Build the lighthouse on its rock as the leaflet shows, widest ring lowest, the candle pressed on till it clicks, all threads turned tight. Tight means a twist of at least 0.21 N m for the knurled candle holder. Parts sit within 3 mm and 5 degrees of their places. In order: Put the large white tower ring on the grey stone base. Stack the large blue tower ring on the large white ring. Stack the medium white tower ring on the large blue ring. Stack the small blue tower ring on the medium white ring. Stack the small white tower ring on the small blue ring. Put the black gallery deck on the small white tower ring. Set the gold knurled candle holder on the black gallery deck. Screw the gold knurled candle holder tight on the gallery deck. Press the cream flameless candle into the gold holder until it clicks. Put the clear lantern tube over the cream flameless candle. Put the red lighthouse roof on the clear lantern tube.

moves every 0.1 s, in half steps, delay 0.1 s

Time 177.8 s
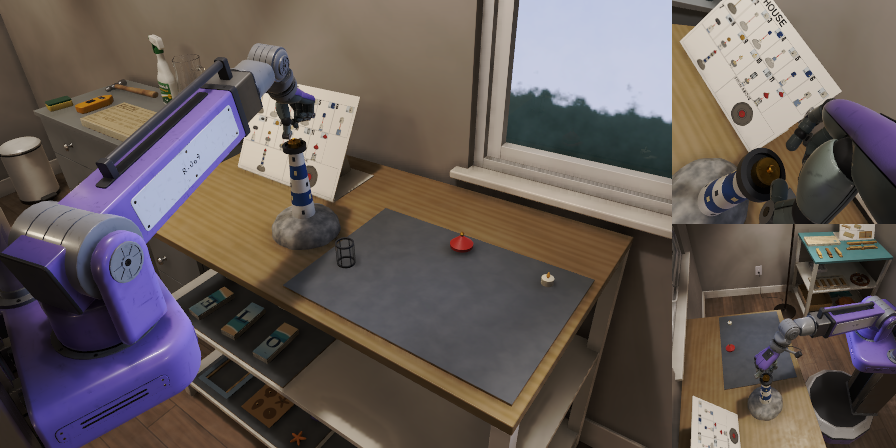C532 R466621542500600500530500595015t516523604i518572606m506535583r492530574l482531565e451575492

Rt501500500m500501503r500501503l500501506
Rr500501503l500501502
Rl500501502
Rt501498503i499504504m500502504
Rt501490511i500514512m499513519
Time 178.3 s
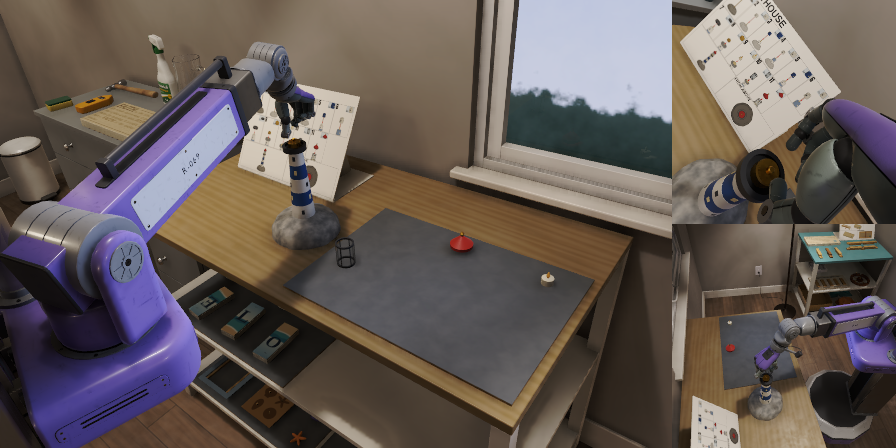C532 R466621542500600500530500595016t517523604i518572606m506536586r492531577l482532569e450575492

Rt501479516i502525513m498539534
Rt498473514i506525509m500560532
Rt498477507i505517502m501550518l500500501
Rt500487502i504505500m501532503
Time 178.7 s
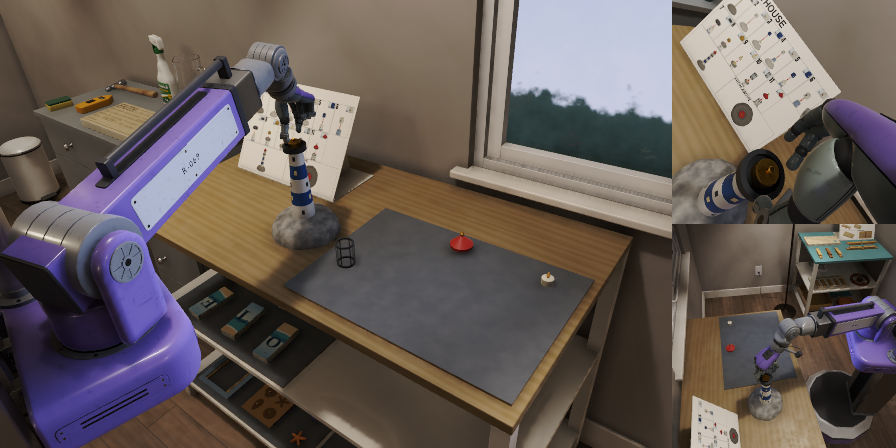C532 R466621542500600500530500595075t517500621i521599620m505581623r492531578l482532570e450575492

Rt501494500i502503499m501516499
hold
Rt498499500
hold
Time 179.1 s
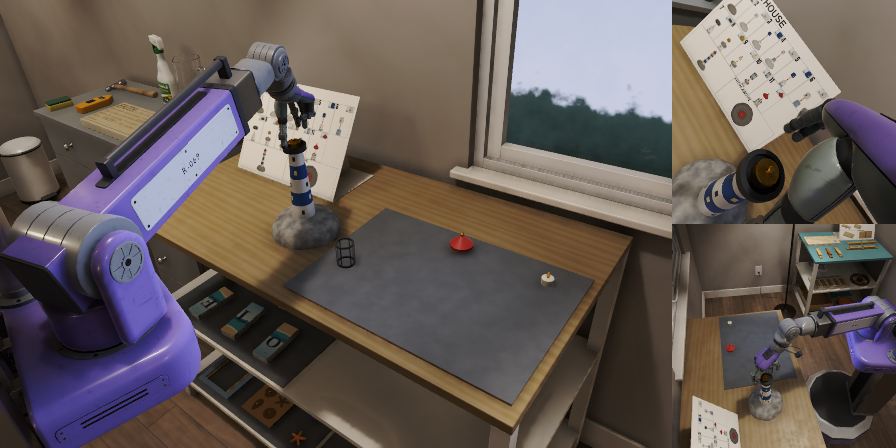C532 R466621542500600500530500595093t517491622i524603619m506605623r492531578l482532570e450575492

hold
R505498496t499501500m500499500
R518494491t500505500i500497501m500496500
R537494485t500508500i500494502m500493500
R561500473500502500500t500510500i500491503m500490500
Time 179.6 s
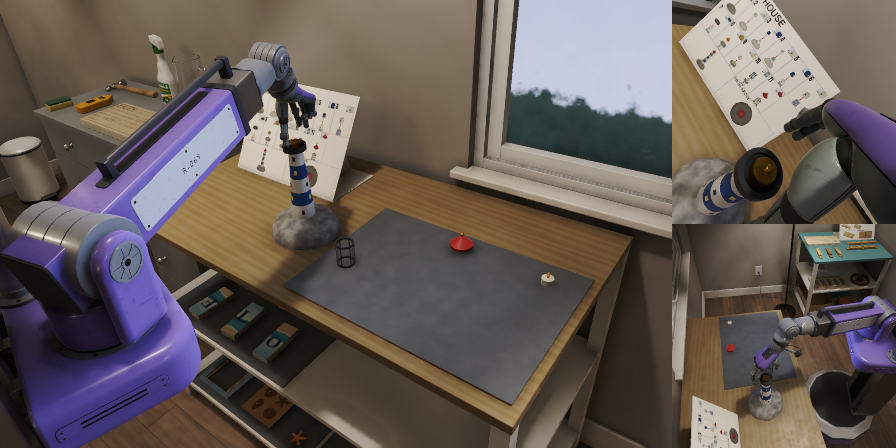C532 R469620541500600500530500596093t515493622i524602619m506603623r492531578l482532570e454575491

R580510463500504500500t500511500i500490503m500489500
R589520454500506500500t500511500i500489502m500489500
R594526450500506500500t500511500i500489501m500489500
R594530450500506500500t500510500i500489501m500489500
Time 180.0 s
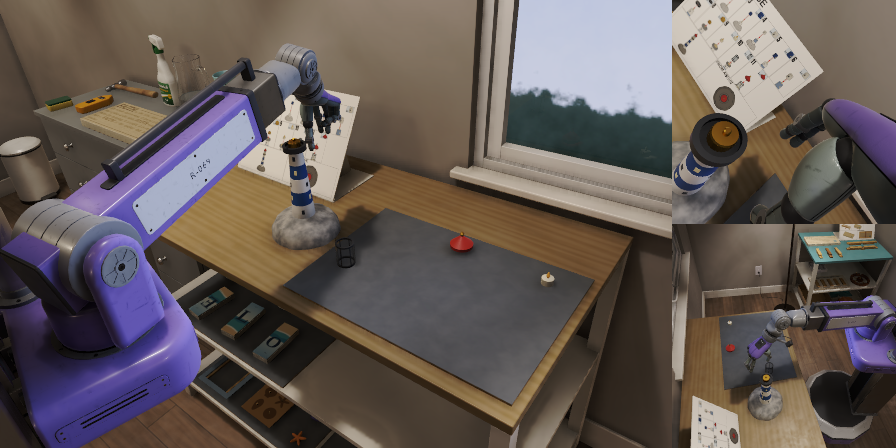C532 R486623533500600500533500595069t516506622i523589623m506590623r492531578l482532570e468578484

R592530449501506498500i500489500m500488500
R590532448499506497500t499505500i500494500m500490500
R591534446498508499500t499505500m500495500
R591534446500508500500t500506500i500496500m500497500
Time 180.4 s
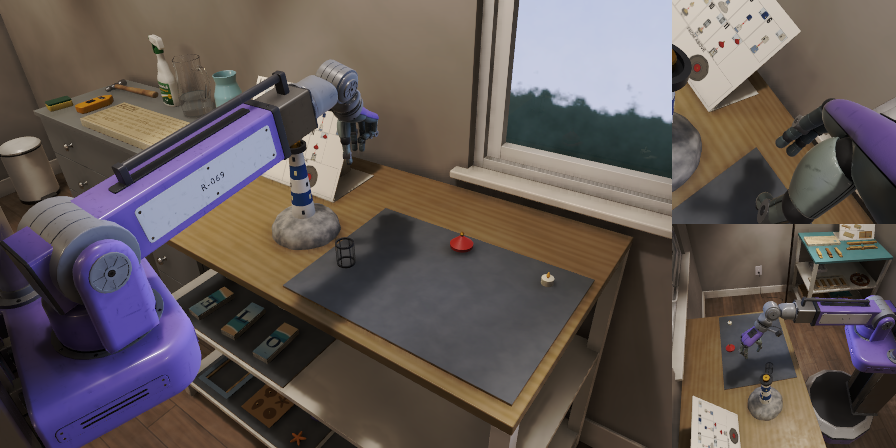C532 R503630524500600500536500593049t515514622i523578623m506578623r492531578l482532570e480582478

R589534445500506500500t500499500i500497500m500498500
R589536447499506497500t501508498i500491499m500492498r500499497l501500498
R589536447499506497500t500498500i500499500m500499500r499500500l501500501
R589536447t500502500m500501500
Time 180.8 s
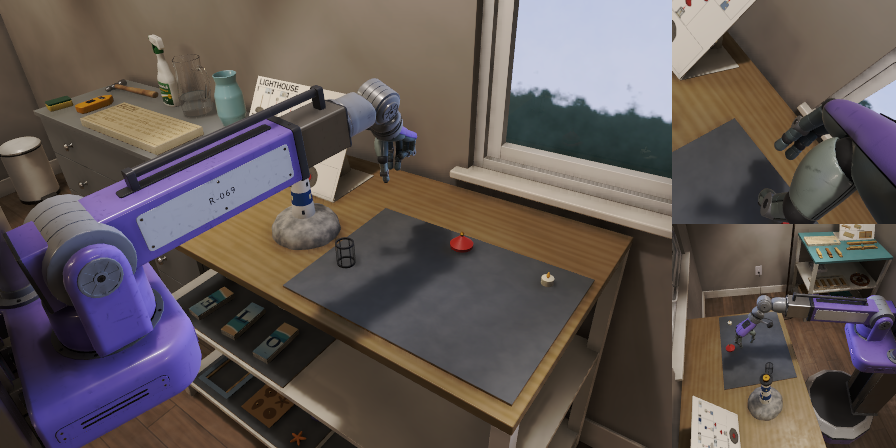C532 R525639511500600500541500591037t515520622i523572623m506571622r492531577l482532569e499591468

R589536447500504500500m500504501
R589536447500506500500
R587536446498506499500t500501500
R587536446499506497500
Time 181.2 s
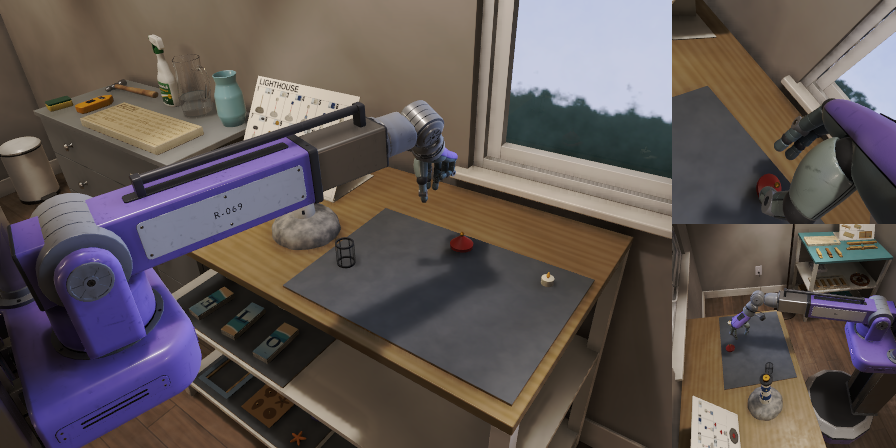C532 R542646502499600500544500590040t515520622i523574623m506574623r491531578l482532571e512596462

R588536449501506498500
R588536449500506500500
R589536447498506499500
R587536446499506497500
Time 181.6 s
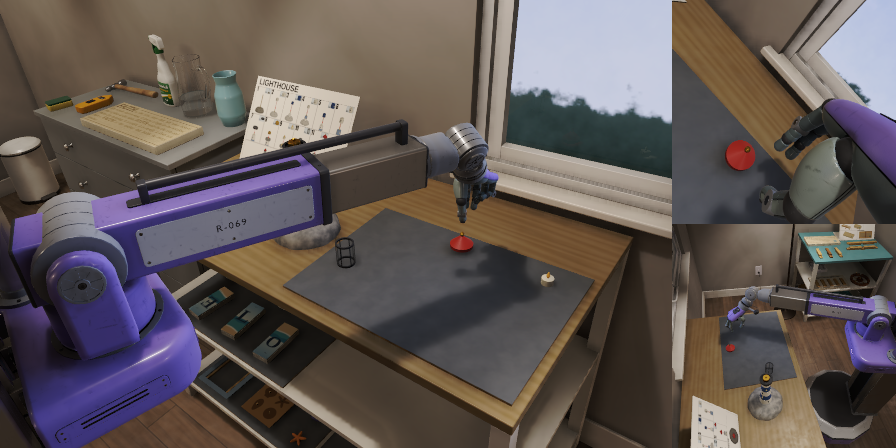C532 R561654491499600500547500588039t515520622i523574623m506575623r491531578l482532571e528603454

R587534446
R589536447500504500500
R586536448500506500500
R583536449499506497500
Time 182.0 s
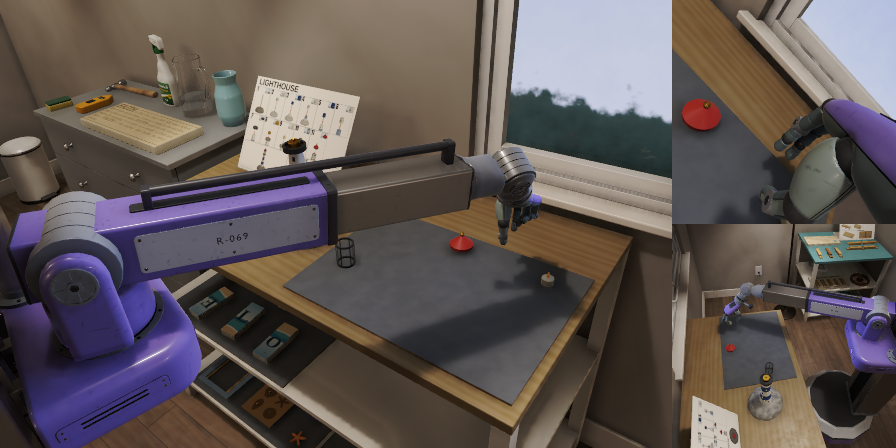C532 R580662480499600500550500587039t515520622i523574623m506575623r491531578l482532571e546610446

R581534452499504497500
R570530460500504500500
R555526468
R537522476499502497500
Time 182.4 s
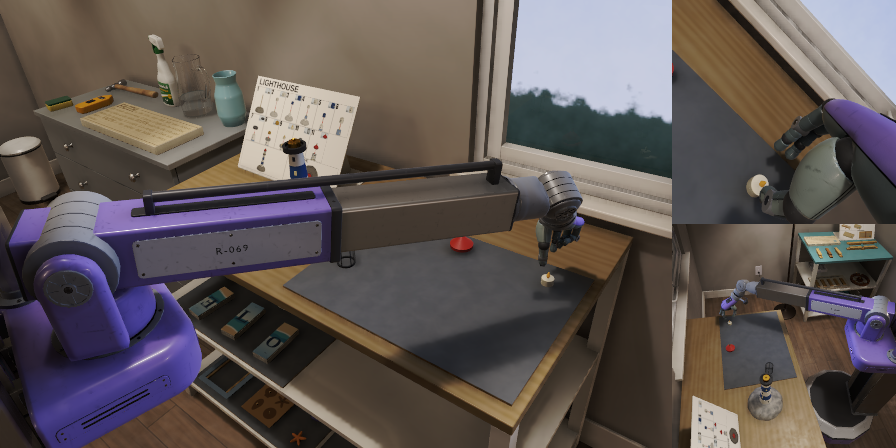C532 R599671469499600500553500585039t515520622i523574623m506575623r491531578l482532571e565618437

R521518486499502497500
R508510493
hold
hold
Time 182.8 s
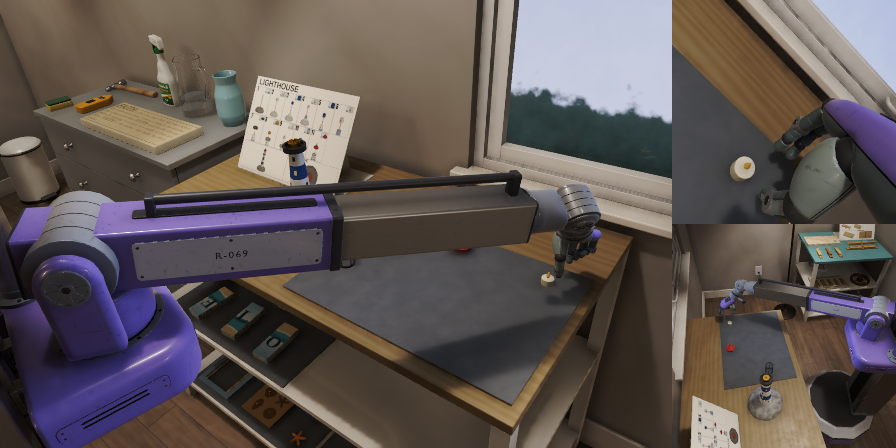C532 R603675466500600500554500584039t515520622i523574623m506575623r491531578l482532571e567621435

hold
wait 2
R497496501
R496496503
hold
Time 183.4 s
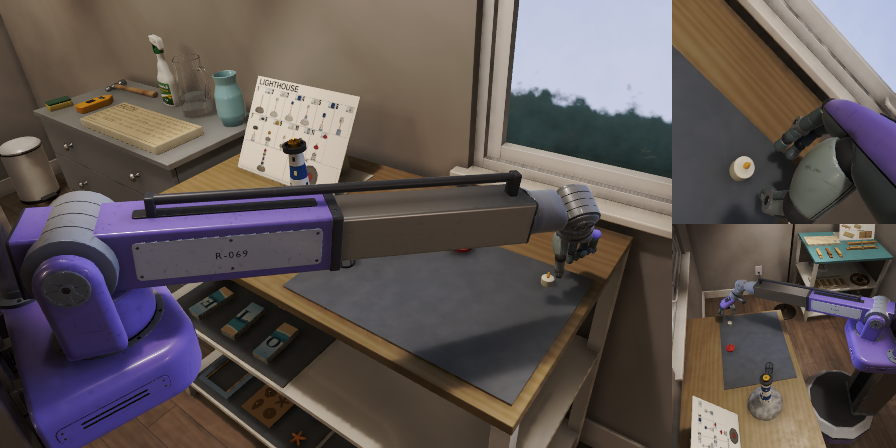C532 R603674467500600500554500584039t515520622i523574623m506575623r491531578l482532571e567620436

hold
hold
R488510505
R480524512t500509499i500496500m500496499r500500498l501500499
R476536515t500502500i500499500m500499500r500500499l500501500
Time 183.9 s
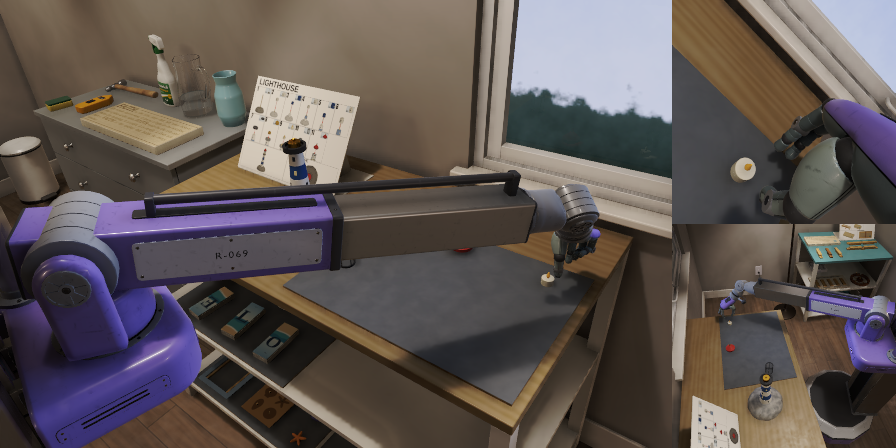C532 R602675467500600500554500584039t515520622i523574623m506575623r491531578l482532571e566621436

R480542512t500506499i500498500m500497500
R488534505t500498500m500500501
R496520500
R496510498
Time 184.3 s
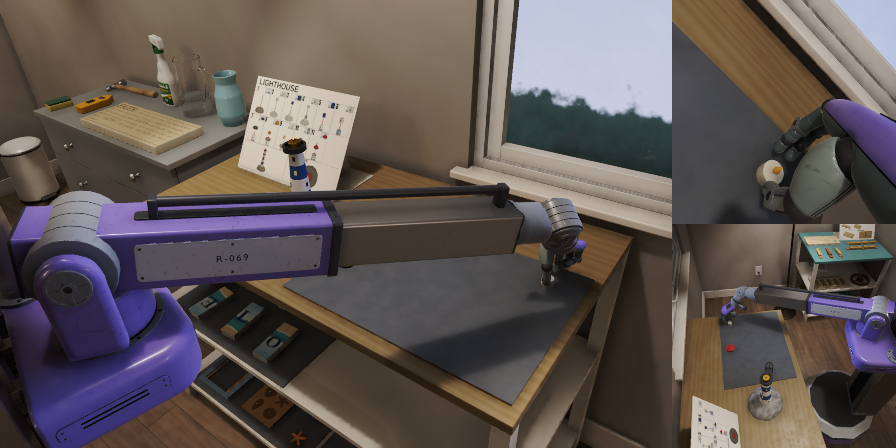C532 R598684470500600500554500584032t515525621i523572623m506572623r491531578l481532570e563629438

hold
hold
hold
Rt500502500i500497500m500495499
Rt500504500i500495500m500494499
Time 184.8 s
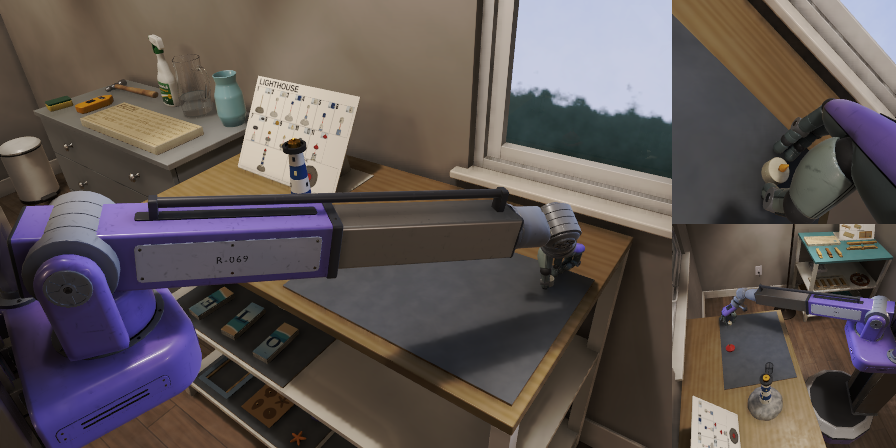C532 R598685470500600500554500584034t515523622i523572623m506572623r491531578l481532570e562629438

Rm500494499
Rt500504500i500495500m500495500
Rt500503500i500495500m500496500
Rt500503501i500495500m500496501
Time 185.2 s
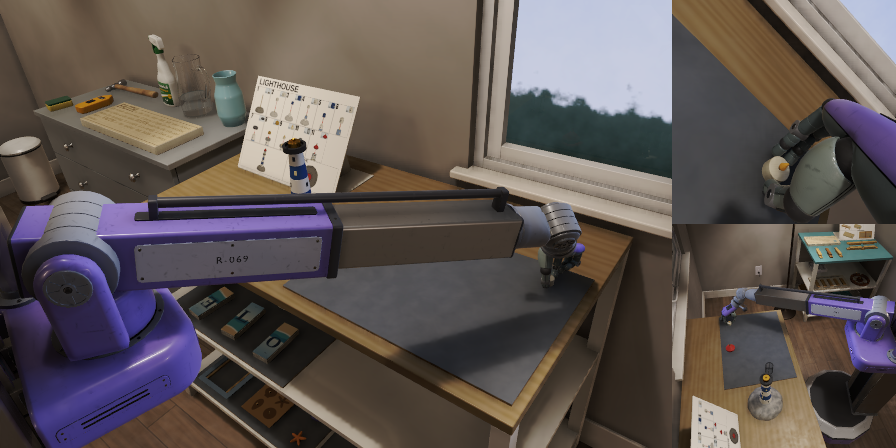C532 R598685470500600500554500584022t515528622i523565623m506565623r491531578l481532570e562629438

Rt500499500i500495499m500495500
Rt500503499i500498499m500499499
Rt501510497i499496499m500497498r500499497l501499498
Rt502518494i499495499m500495497r501499496l502499496
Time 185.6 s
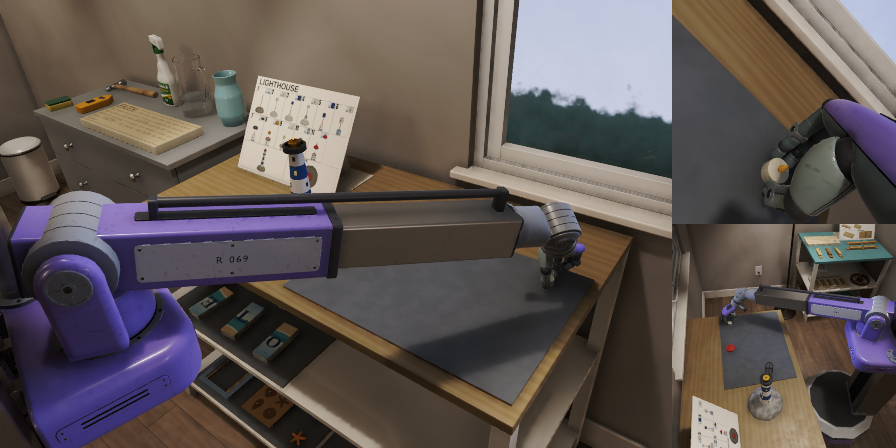C532 R598685470500600500554500584020t515528622i524563623m506563623r491531578l481532570e562629438

Ri499493498m500493497
Ri499491498m500492497r500499496l502500496
Ri499490498r500499496l502500496
Rm499492497r500499496
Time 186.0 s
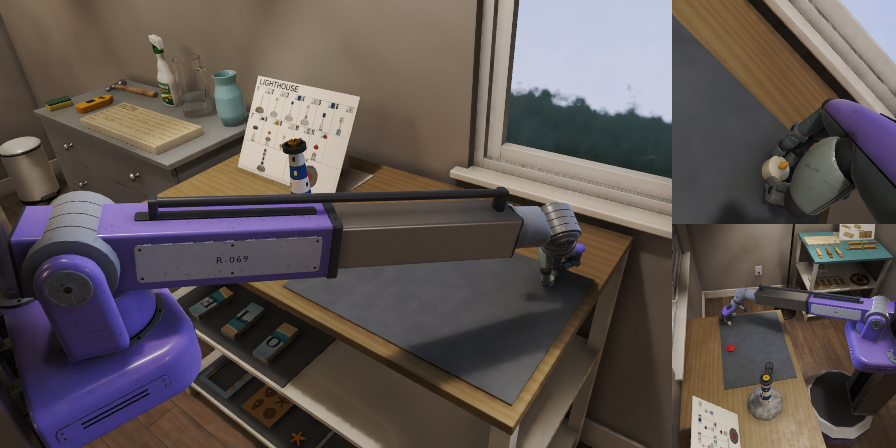C532 R598685470500600500554500584018t516530621i524563623m507563622r492530574l483531565e562629438

Rr500499496l501499496
R492492503r500499496l500499496
R481478510
R459464522t501516495i498492498r500499496l500500497
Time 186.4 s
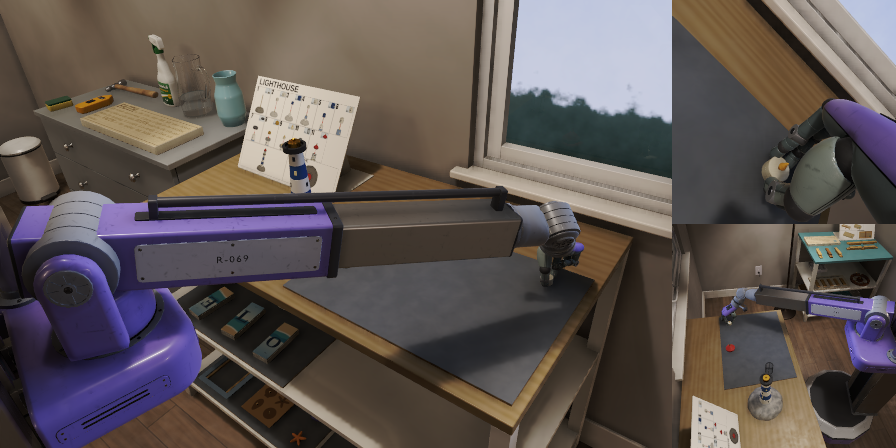C532 R597683471500600500554500584018t515529621i524562623m506562622r492529569l483530560e561628439

R437456535r500500496
R419450543
R412448547
R408446547r500500497l501500499
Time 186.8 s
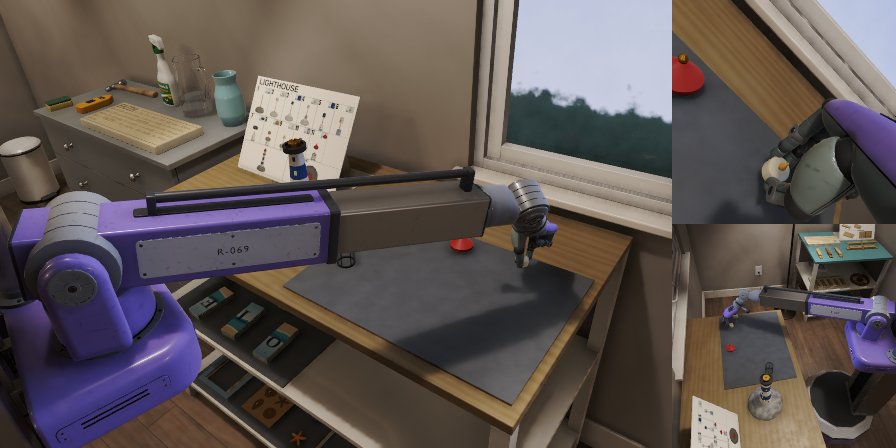C532 R584675478500600500554500584018t515530621i524563623m506562622r492528566l483531558e550622444

R409446545
R412446544
R412446544
R409444545
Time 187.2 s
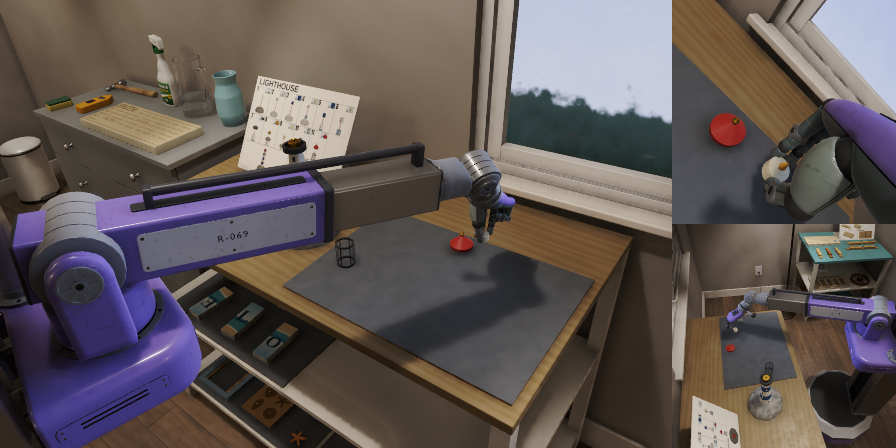C532 R562662490501600500554500584018t515530621i524563623m506562622r492528564l483531556e527609454

R410444543
R410442543
R411444541
R410444543
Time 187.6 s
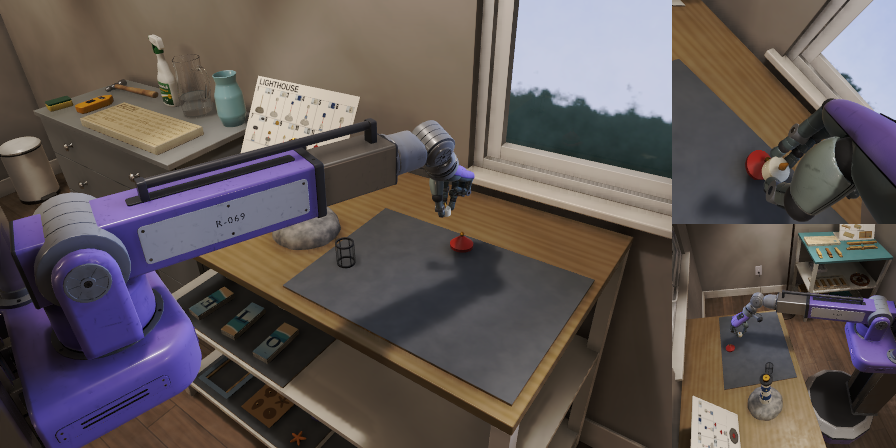C532 R545651498500600500554500584018t515530621i524563623m506562622r492528564l483531556e513602459

R410446543
R410446543
R409446545
R411450546
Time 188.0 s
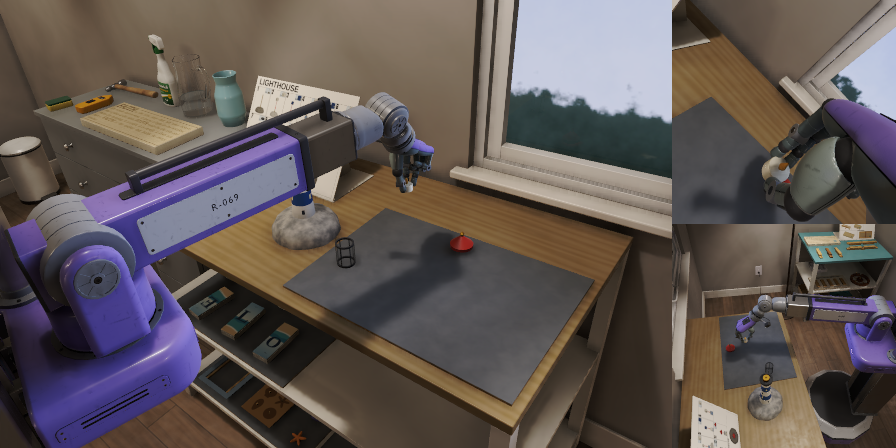C532 R526640508500600499554500584018t515530621i524563623m506562622r492528564l483531556e496592466

R410452548
R410454548
R407454549
R406456550
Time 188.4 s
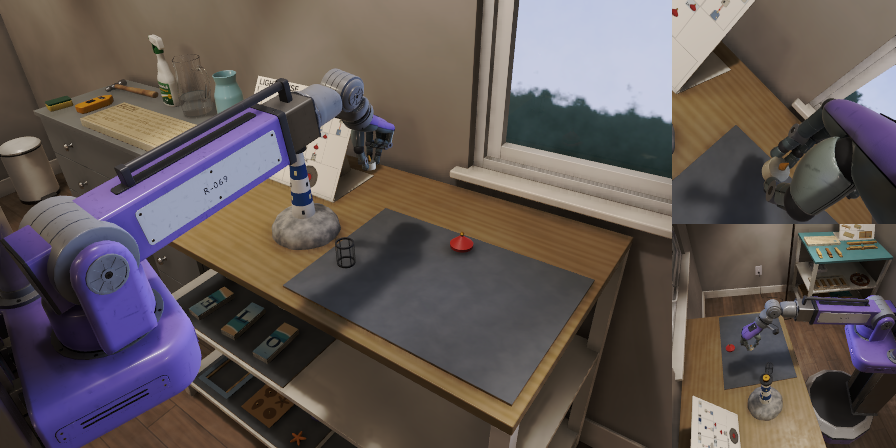C532 R504629520500600499554500584018t515530621i524563623m506562622r492528564l483531556e475582476

R408460551
R408464551
R408466551
R417472547
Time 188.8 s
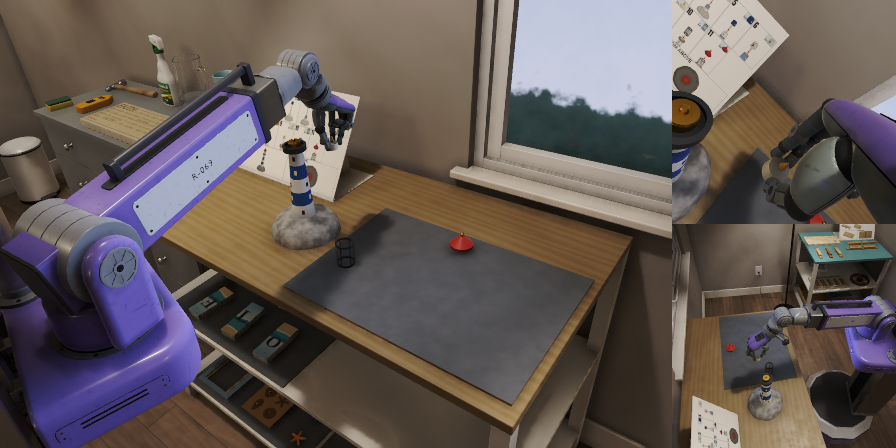C532 R484621531501600499554500584018t515530621i524563623m506562622r492528564l483531556e459576485

R429476542
R445482532
R460488520
R477494510
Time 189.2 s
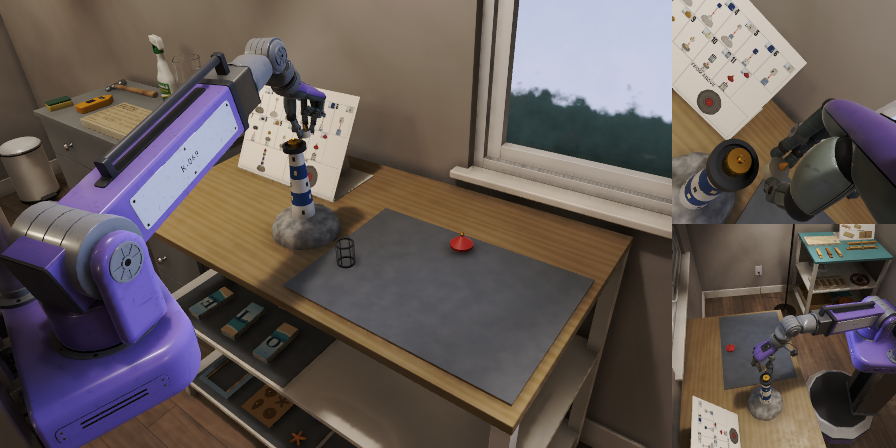C532 R472618538500600499554500584018t515530621i524563623m506562622r492528564l483531556e450573491

R489496503
hold
hold
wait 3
R502500496
